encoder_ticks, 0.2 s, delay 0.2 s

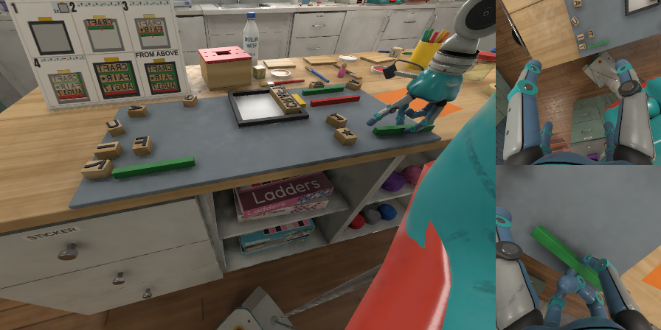R joints 61 115 -121 113 -88 29 -51, 165 -597 29, 0 1 -100, -57 -82 -1, 68, tips 0 -98 105, 11 0 125, 0 -17 79, -12 0 125. L joints 131 24 -88 34 -55 115 -47, 487 63 540, -1 0 -100, 0 -100 0, 126, tips 0 73 123, 73 0 123, 0 -73 123, -73 0 123. Torso joints 440. Base. Head -42 45. Camera 137 -55 275, 53 -47 -71, -67 -74 0
2746,3355,668,3339,1046,2372,1462,68,0,-98,105,11,0,125,0,-17,79,-12,0,125,3534,2318,1047,2437,1422,3351,1512,126,0,73,123,73,0,123,0,-73,123,-73,0,123,440,0,0,2048,1571,2559

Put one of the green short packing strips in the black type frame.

2767,3420,723,3377,1069,2458,1413,68,0,-98,105,-1,0,119,0,-17,79,2,0,118,3534,2315,1046,2431,1421,3353,1508,126,0,73,123,73,0,123,0,-73,123,-73,0,123,440,0,0,2048,1571,2559
